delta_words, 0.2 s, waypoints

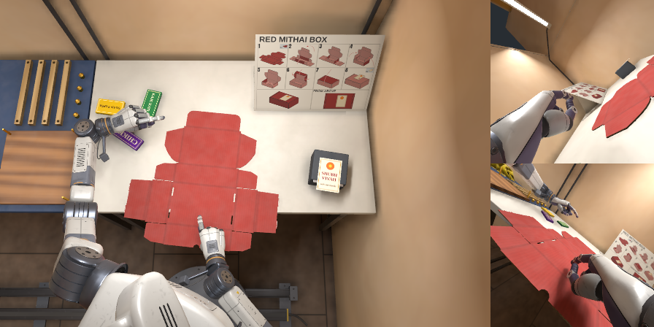R -128 1376 174, -10 93 35, -17 -37 91, 0, tips 33 77 95, 29 108 122, 5 40 64, -10 37 58, -22 38 54. L -324 1314 562, 74 59 33, -61 79 -6, 0, tips 33 -78 95, 29 -110 121, 6 -40 64, -9 -37 59, -22 -38 54. Base. Camera 2188, 0 96 29, 100 0 0

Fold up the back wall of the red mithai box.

R left 3 down 9 near 45 tipaway 2 cw 4 tipleft 3t500500500i500502499m500500500r500500500l500500500 L left 6 up 17 near 14 cw 3 tipright 5t500500501i500500500m500500500r500500500l500500500 B500500500
